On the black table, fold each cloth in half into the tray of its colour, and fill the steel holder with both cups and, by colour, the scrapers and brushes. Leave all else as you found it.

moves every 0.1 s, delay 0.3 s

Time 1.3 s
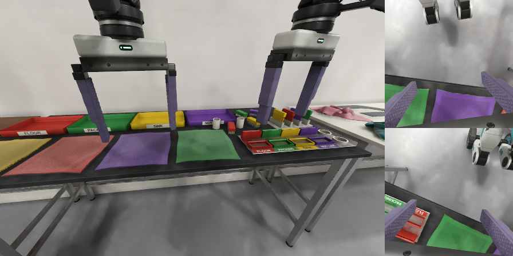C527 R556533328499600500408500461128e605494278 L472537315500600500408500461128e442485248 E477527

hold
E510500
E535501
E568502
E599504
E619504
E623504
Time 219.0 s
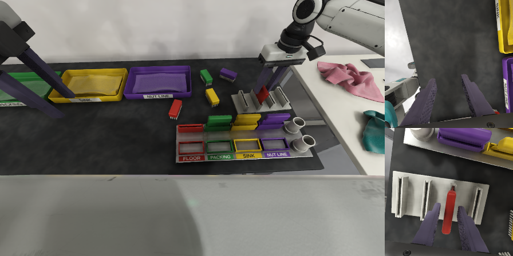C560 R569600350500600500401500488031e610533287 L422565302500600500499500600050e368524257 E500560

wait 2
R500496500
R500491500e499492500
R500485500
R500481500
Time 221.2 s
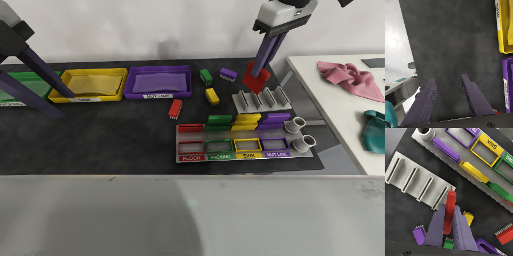C560 R549571340500600500415500447015e604520290 L422565302500600500499500600050e368524257 E500560

R474499486500485501500
R474499486500484501500e489497506
R474500487500484500500e486496507
R473500487500484500500e486498507
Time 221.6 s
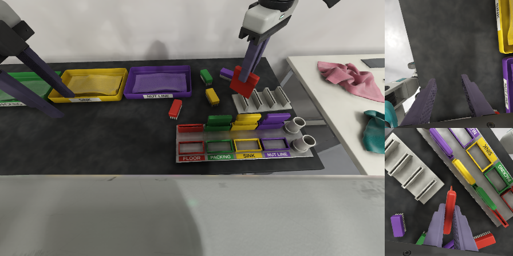C560 R538571334500600500430500428015e600520293 L422565302500600500499500600050e368524257 E500560

R472501486500484501500e483498508
R472500485500485501500
R473500485500485500500
R472500486500484500500
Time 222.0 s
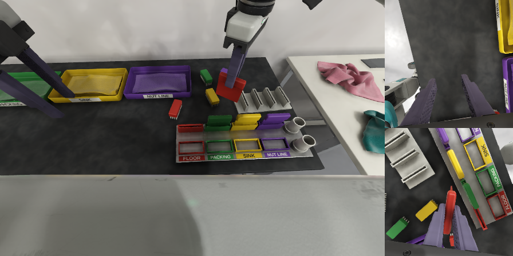C560 R526571328500600500450500413015e594519296 L422565302500600500499500600050e368524257 E500560

R472501486500484500500
R472501485500485501500
R472500485500485501500
R473501486500484500500
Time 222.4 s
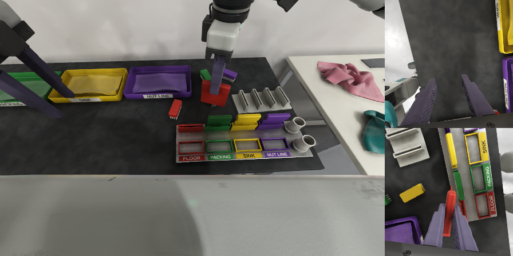C560 R514571321500600500472500404015e586519299 L422565302500600500499500600050e368524257 E500560

R476503488500485500500
R480506490500488500500
R488513493500493501500
R494521497e497509502
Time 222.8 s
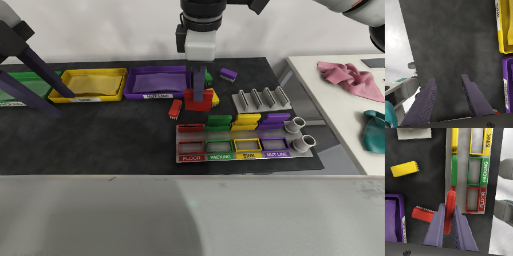C560 R502572315500600500496500400015e576519302 L422565302500600500499500600050e368524257 E500560

R498524499e501508501
R500522500500500500500e501509501
R501518500
R500514500
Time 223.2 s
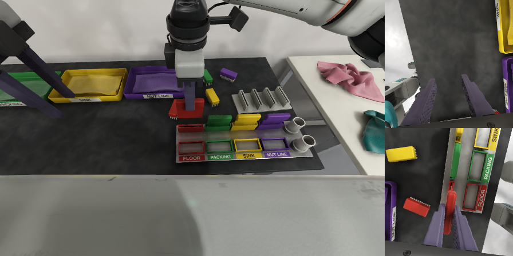C560 R497579313500600500504500400015e572522303 L422565302500600500499500600050e368524257 E500560

R500511500
R500508500
hold
hold
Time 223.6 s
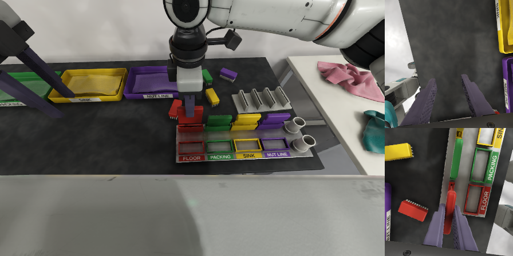C560 R497586312500600500504500400015e572525304 L422565302500600500499500600050e368524257 E500560

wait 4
R499500500
hold
hold
hold
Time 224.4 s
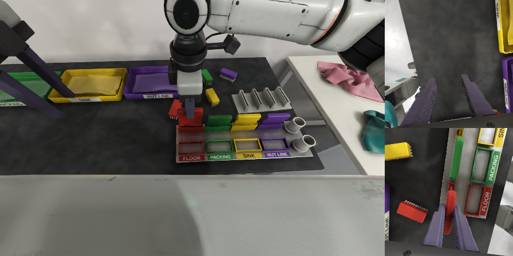C560 R497587312500600500504500400015e572526304 L422565302500600500499500600050e368524257 E500560

R501501500
R501502499
R501504499
R500506500
R500507500
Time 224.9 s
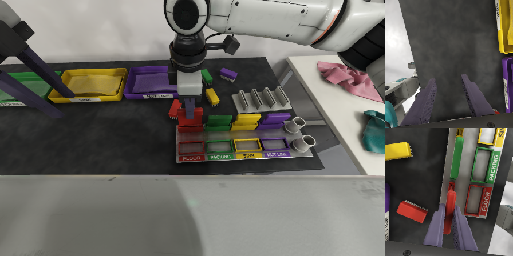C560 R497588312500600500504500400015e572526304 L422565302500600500499500600050e368524257 E500560

R500507500
R500506500
R500504500
hold
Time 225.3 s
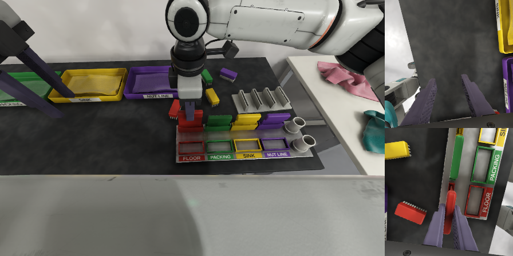C560 R497590312500600500505500400015e572528304 L422565302500600500499500600050e368524257 E500560

hold
R500500500
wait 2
R500502500
R500505500
R500508500
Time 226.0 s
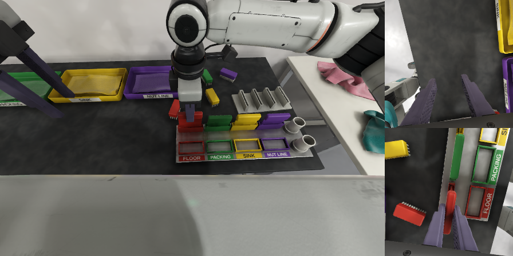C560 R497592312500600500504500400015e572529304 L422565302500600500499500600050e368524257 E500560

R500509500
R500510500
R500509500
R500507500
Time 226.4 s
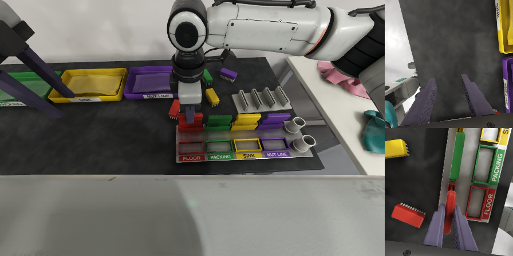C560 R497594312500600500504500400015e572530304 L422565302500600500499500600050e368524257 E500560

R500505500
hold
hold
hold
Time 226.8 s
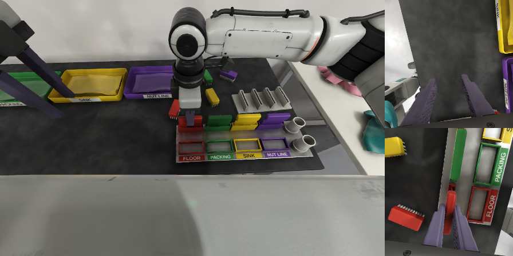C560 R497598312500600500504500400015e572532304 L422565302500600500499500600050e368524257 E500560

R500500500500500500537
hold
hold
R500499500
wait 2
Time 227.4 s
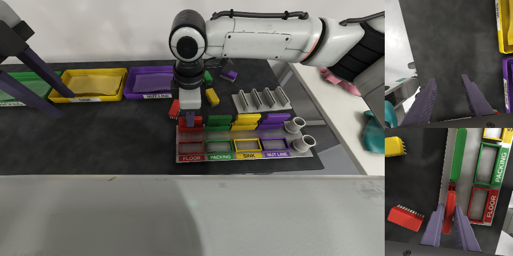C560 R497598312500600500504500400042e572532304 L422565302500600500499500600050e368524257 E500560

hold
hold
R500494500
R500487500
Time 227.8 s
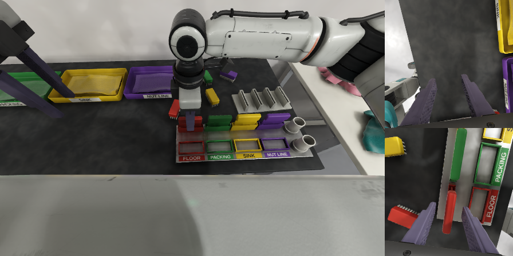C560 R497598312500600500504500400052e572532304 L422565302500600500499500600050e368524257 E500560

R500478500
R500473501
R498475504500496500500
R496481506500491500500e493487500
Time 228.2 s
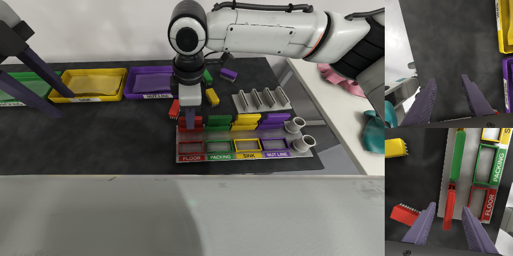C560 R497594312500600500504500400052e572531304 L422565302500600500499500600050e368524257 E500560

R494489509500487499500
R493496511500485499500
R493499512500485500500
R493500512500485501500
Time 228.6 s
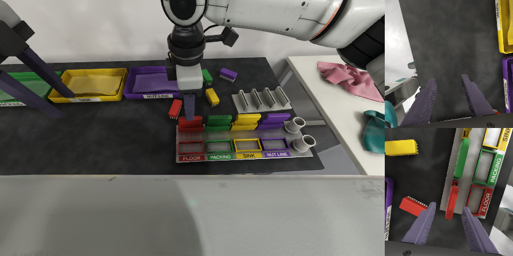C560 R496584314500600500514500401052e571526304 L422565302500600500499500600050e368524257 E500560

R493499512500485500500
R492499511500484500500
R492499511501484500500
R492499512501484500500
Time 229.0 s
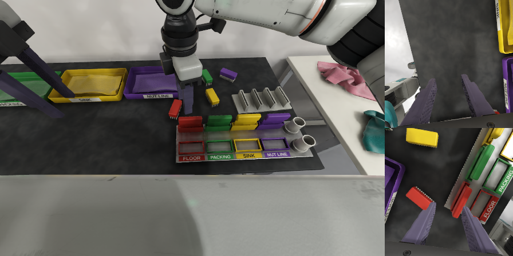C560 R493584319500600500536500407052e567525304 L422565302500600500499500600050e368524257 E500560

R493499512500485500500
R493501512500485501500
R493504511501484501500
R493506510501484500500
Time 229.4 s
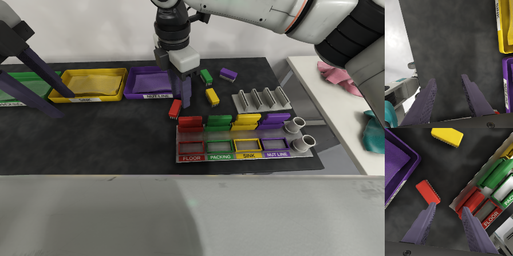C560 R489583324500600500558500418052e562525305 L422565302500600500499500600050e368524257 E500560

R494508509500485500500
R494509509500485500500
R494509509501484500500e491502500
R495509509501484500500e492502500
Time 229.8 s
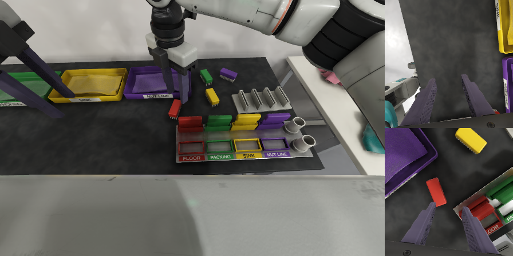C560 R486585329500600500576500435052e558527305 L422565302500600500499500600050e368524257 E500560

R494509509500485501500e492504500
R494510509500485501500e491504500
R495511509501485500500
R495514508501486500500
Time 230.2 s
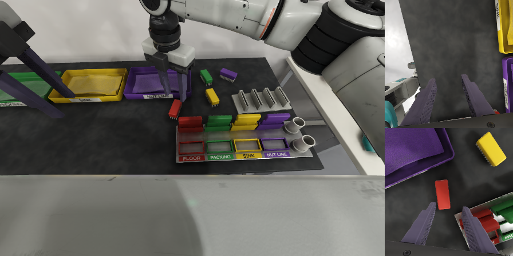C560 R484590333500600500589500454052e554529305 L422565302500600500499500600050e368524257 E500560

R497520505500491500500
R499526502
R499527501
R500525501
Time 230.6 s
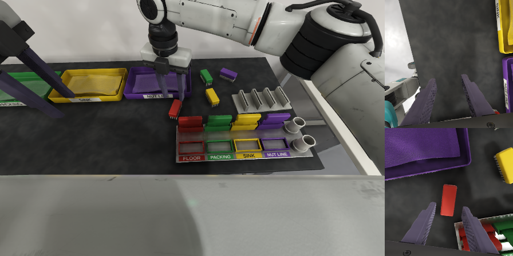C560 R482595337500600500597500474052e550531305 L422565302500600500499500600050e368524257 E500560

R500521500
R500517500
R500512500
R500508500
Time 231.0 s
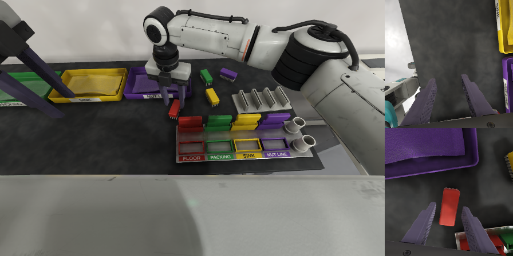C560 R482607337500600500597500475052e549538304 L422565302500600500499500600050e368524257 E500560

hold
hold
R500500500
hold
